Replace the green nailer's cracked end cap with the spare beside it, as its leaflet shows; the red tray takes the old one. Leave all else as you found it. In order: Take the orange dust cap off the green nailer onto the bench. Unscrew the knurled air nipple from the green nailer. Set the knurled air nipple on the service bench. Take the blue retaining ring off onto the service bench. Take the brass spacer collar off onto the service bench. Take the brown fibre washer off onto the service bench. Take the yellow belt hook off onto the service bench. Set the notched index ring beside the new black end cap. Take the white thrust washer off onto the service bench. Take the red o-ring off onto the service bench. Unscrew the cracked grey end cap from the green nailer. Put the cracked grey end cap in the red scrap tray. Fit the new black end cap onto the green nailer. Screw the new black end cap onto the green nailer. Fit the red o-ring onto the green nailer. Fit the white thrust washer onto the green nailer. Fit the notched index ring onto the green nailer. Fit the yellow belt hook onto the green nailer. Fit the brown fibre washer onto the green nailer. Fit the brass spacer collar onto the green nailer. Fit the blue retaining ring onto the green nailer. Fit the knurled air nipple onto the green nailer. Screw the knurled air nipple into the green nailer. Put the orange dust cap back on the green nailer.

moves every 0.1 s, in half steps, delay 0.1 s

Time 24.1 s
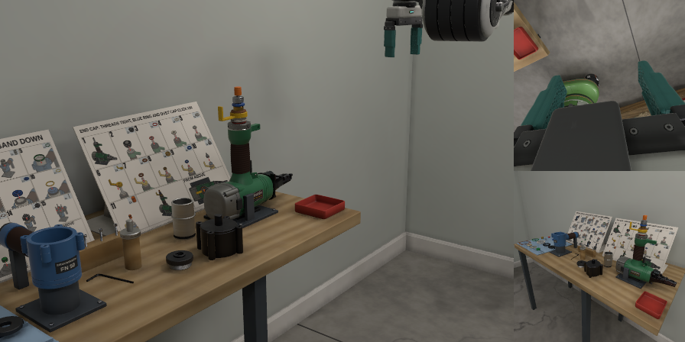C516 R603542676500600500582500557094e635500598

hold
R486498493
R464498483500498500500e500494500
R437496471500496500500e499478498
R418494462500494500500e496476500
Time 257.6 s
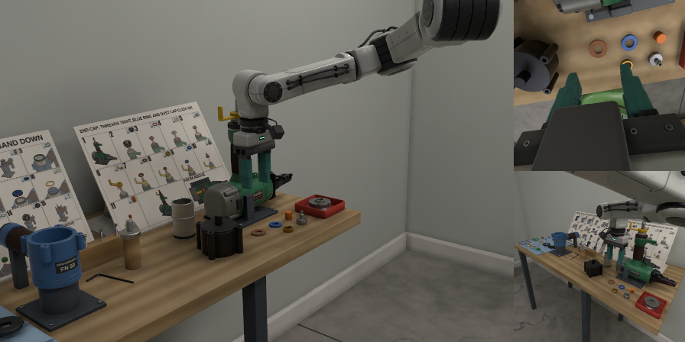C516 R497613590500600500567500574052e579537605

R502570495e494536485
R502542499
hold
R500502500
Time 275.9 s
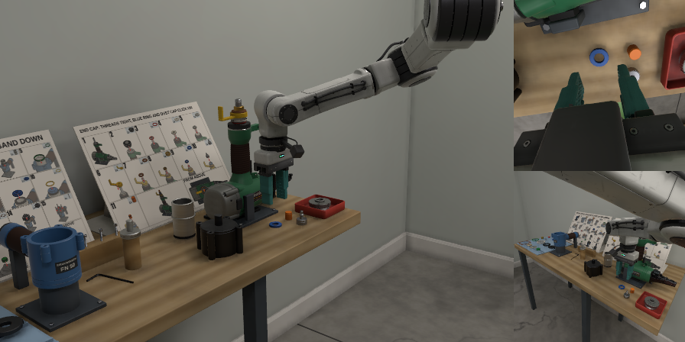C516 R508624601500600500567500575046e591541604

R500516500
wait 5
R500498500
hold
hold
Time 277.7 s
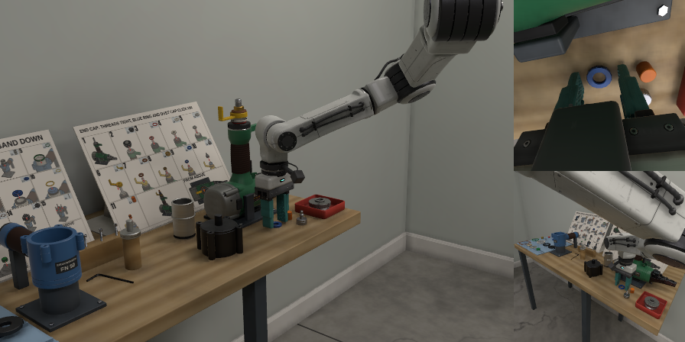C516 R508637601500600500567500575046e589549600

R500502500
R500500500500500500460
R500500500500500500460
R500498500500500500460
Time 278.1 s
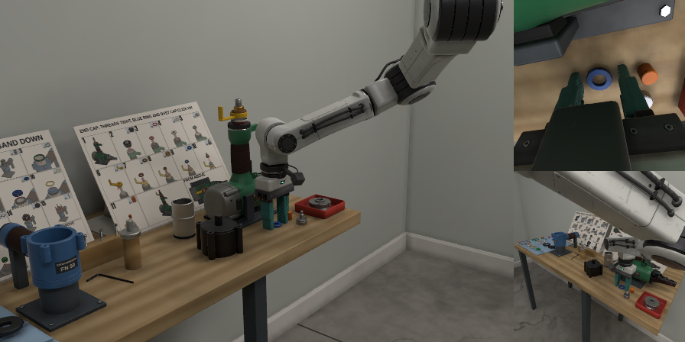C516 R508638601500600500567500574046e589549600

R500498500500500500460
R500498500500500500467e497492503
R500500500
R500496500
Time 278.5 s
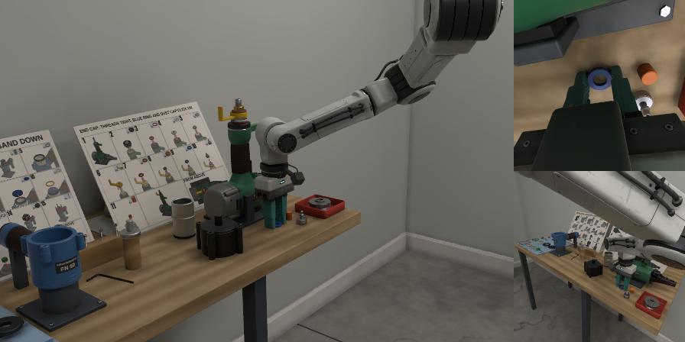C516 R508638601500600500567500575031e588548600

R500474500
R501444502
R499416503
R495398504e508446523
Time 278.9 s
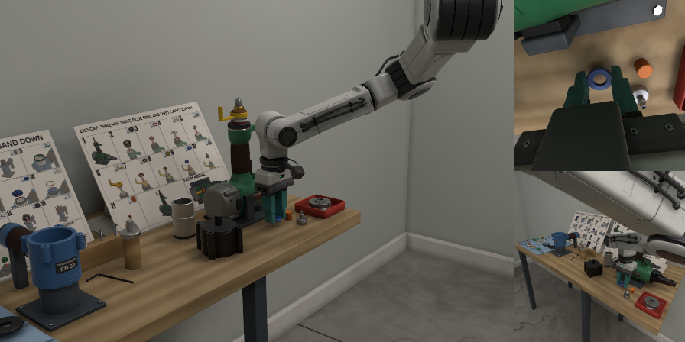C516 R508630601500600500567500574031e590543603

R492390506e502436525
R491388508e499434522
R490388511e497436519
R490388511e498438516
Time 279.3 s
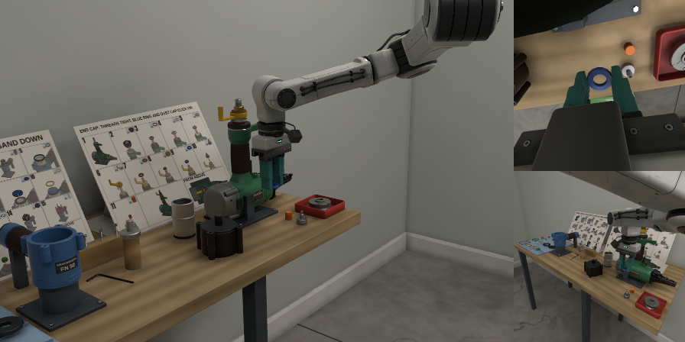C516 R506603603500600500567500574031e591529607

R489388509e493438514
R487388510e494438511
R488388512e489434509
R487390515e490436507
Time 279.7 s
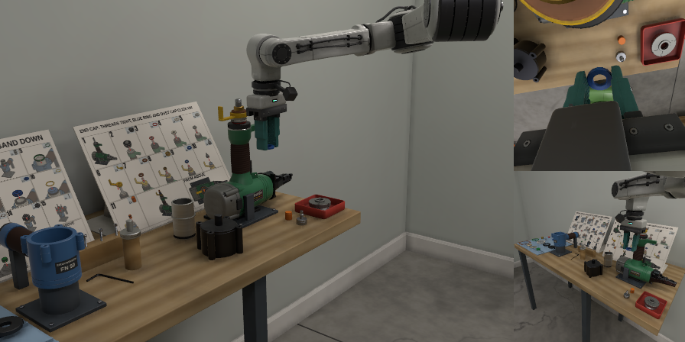C516 R504582605500600500567500574031e590516610

R475394524e476438504
R463406536e462446503
R448430551
R439454561
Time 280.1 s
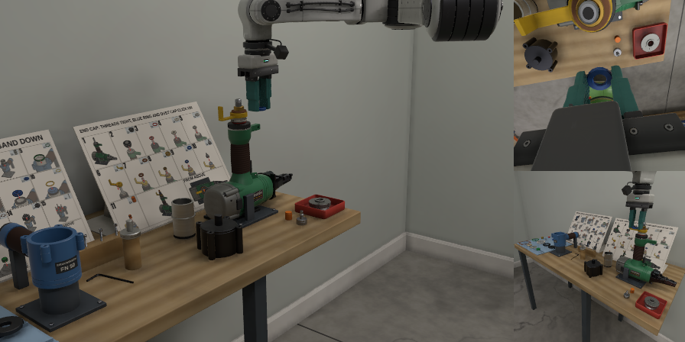C516 R498561612500600500567500575031e582505610

R445480554
R461496541e454492494
R479502522
R492500508
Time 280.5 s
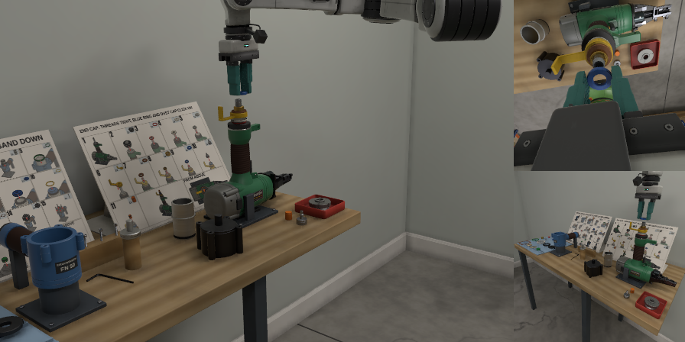C516 R488557622500600500567500574031e572503609

hold
hold
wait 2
R502502499
hold
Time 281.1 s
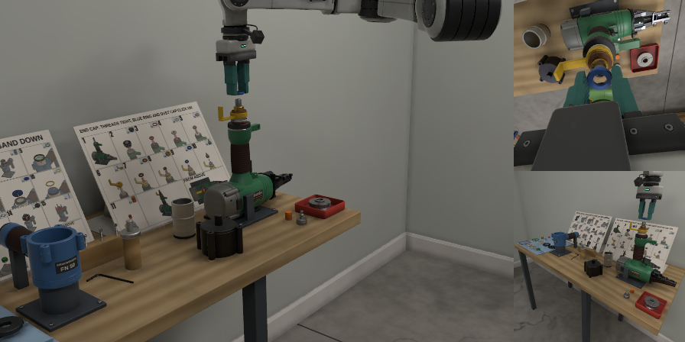C516 R487557622500600500567500574031e572503609

hold
hold
R500508500
R500516500
R500520500
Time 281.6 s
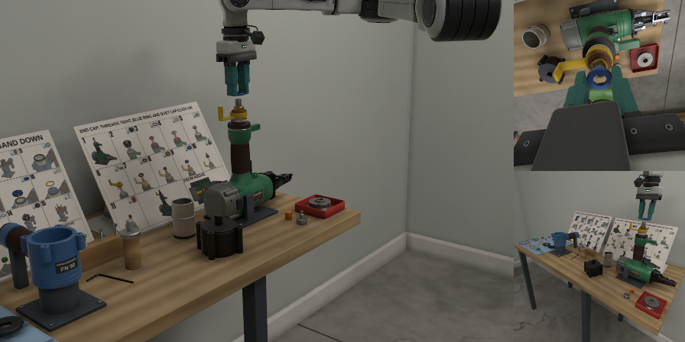C516 R487559622500600500567500574031e572504609

R500520500
R500522500
R500522500
R500518500
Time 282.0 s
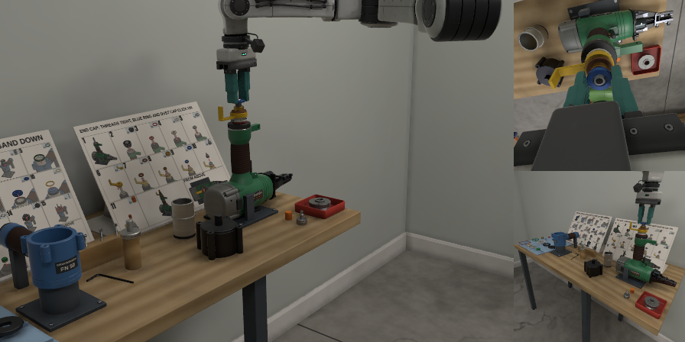C516 R487563622500600500567500574031e572507609

R500516500
hold
hold
R500506500
R500498500
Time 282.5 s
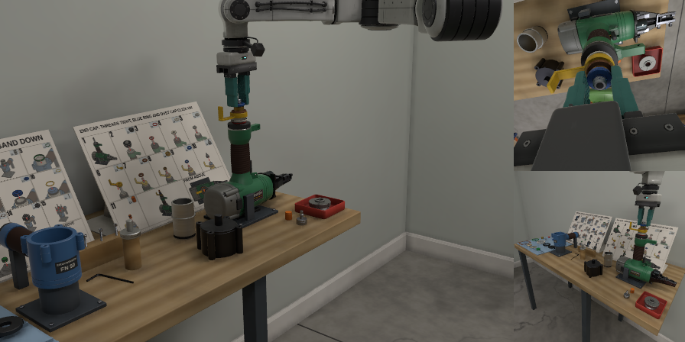C516 R487564622500600500567500574031e572508609

R500496500
hold
hold
R500496500500500500515
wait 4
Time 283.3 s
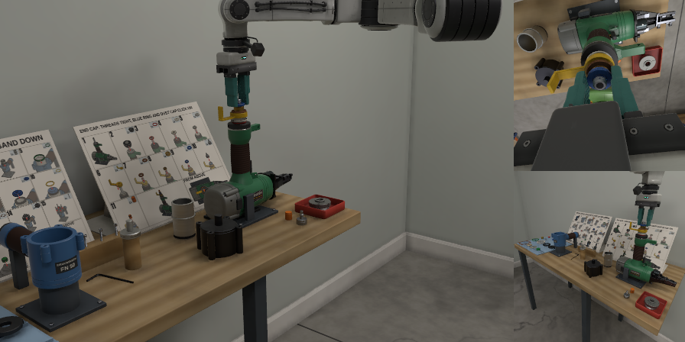C516 R487564622500600500567500574038e572507609

hold
hold
hold
R504486498
R505464498
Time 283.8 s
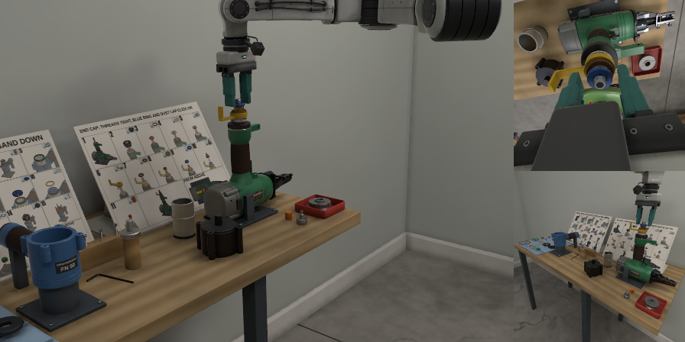C516 R487564622500600500567500574046e572507609

R516454491
R535464480e539474505
R558486473e560482507
R575508463
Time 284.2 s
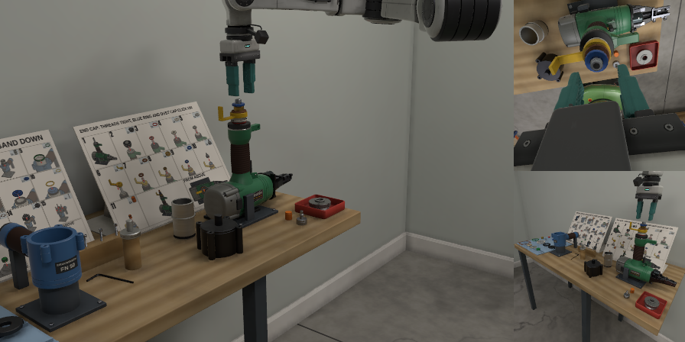C516 R492556620500600500567500574046e580502610

R578536459500500500495
R570562465
R557582471
R546594476497500499505e543552494
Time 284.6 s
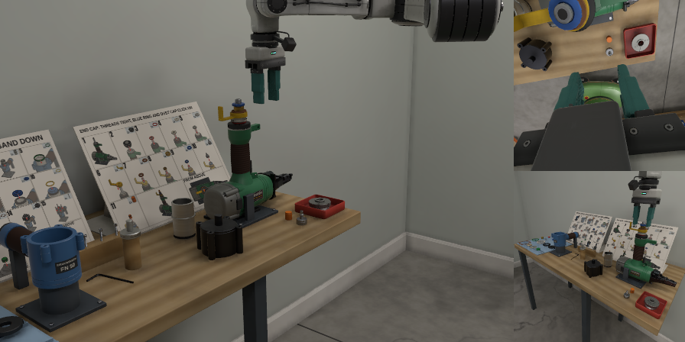C516 R508566612500600501567500574046e595510610

R538598481e538552492
R534600483e533554490
R534600483
R534598483
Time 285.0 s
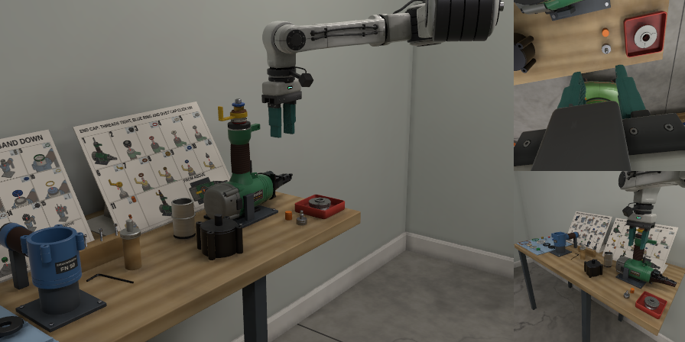C516 R516587608500600500567500574041e602522608

R532600484
R530600485e522554481
R527600486e516550482
R520598491e509552481
